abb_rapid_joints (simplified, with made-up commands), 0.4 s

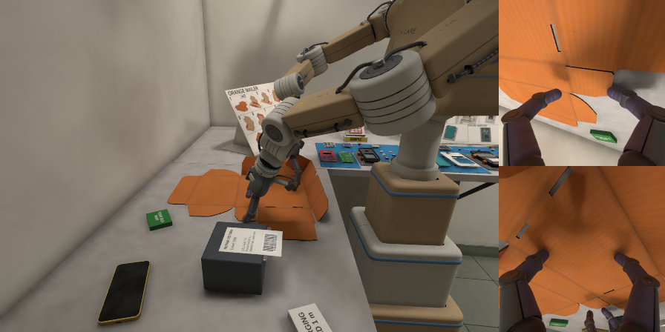R joints 65 4 -97 70 -59 -24 12, 389 -34 18, 15 17 -97, -74 67 1, 98, tips 0 -58 146, 0 57 146. L joints 56 26 -83 73 -41 -23 31, 483 142 24, 35 -31 -88, 1 94 -33, 64, tips 0 44 137, 0 -37 137. Torso joints 594. Base. Camera 414 800 412, 8 -92 -38, -100 -9 -1
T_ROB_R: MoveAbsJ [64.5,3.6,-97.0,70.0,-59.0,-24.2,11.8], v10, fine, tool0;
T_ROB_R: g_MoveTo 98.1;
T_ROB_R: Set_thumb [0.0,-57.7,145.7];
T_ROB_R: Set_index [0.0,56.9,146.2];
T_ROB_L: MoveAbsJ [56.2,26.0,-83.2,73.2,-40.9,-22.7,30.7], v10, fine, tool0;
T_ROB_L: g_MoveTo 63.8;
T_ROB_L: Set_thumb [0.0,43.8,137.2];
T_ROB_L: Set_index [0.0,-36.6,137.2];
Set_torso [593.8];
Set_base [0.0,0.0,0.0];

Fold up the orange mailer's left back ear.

T_ROB_R: MoveAbsJ [63.6,3.4,-97.6,68.8,-57.8,-24.3,11.1], v20, fine, tool0;
T_ROB_R: g_MoveTo 80.1;
T_ROB_R: Set_thumb [0.0,-54.3,146.7];
T_ROB_R: Set_index [0.0,52.1,147.4];
T_ROB_L: MoveAbsJ [59.4,21.9,-80.9,74.3,-46.8,-25.4,35.8], v150, fine, tool0;
T_ROB_L: g_MoveTo 54.6;
T_ROB_L: Set_thumb [0.0,33.4,136.2];
T_ROB_L: Set_index [0.0,-36.6,137.1];
Set_base [0.1,-0.1,0.0];
